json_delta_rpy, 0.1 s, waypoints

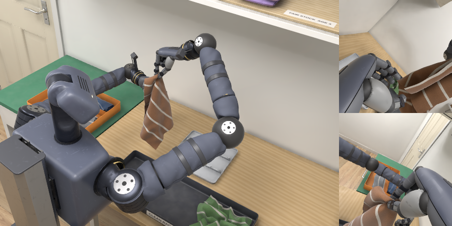R 467 3 447, -20 26 -94, 2 97 26, 0, tips 15 38 125, 17 52 126, 6 45 63, -10 43 56, -22 42 51. L 555 92 258, -75 -66 -5, -66 75 0, 31, tips 15 -24 124, 21 -70 126, 4 -69 125, -12 -71 122, -27 -73 109. Camera -426 -714 1183, 63 46 -62, 62 -78 5

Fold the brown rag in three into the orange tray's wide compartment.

{"right": {"position": {"x": 0.1, "y": -0.9, "z": 0.4}, "rotation": {"roll": 0.0, "pitch": -0.1, "yaw": -0.2}, "thumb": {"thumb_x": 3.9, "thumb_y": 35.2, "thumb_z": -17.8}, "index": {"index_x": 6.6, "index_y": -33.6, "index_z": -18.8}, "middle": {"middle_x": 0.0, "middle_y": 0.0, "middle_z": -0.1}, "ring": {"ring_x": -0.1, "ring_y": 0.3, "ring_z": -0.2}, "little": {"little_x": 0.6, "little_y": -0.8, "little_z": 0.6}}, "left": {"position": {"x": -10.2, "y": -27.7, "z": 0.0}, "rotation": {"roll": -0.2, "pitch": 0.6, "yaw": -4.3}, "grip": 0.33, "thumb": {"thumb_x": 0.0, "thumb_y": 0.1, "thumb_z": 0.9}, "index": {"index_x": 0.0, "index_y": -0.8, "index_z": -0.3}, "middle": {"middle_x": -0.1, "middle_y": 0.4, "middle_z": 0.0}, "little": {"little_x": 0.4, "little_y": 0.1, "little_z": 0.0}}}
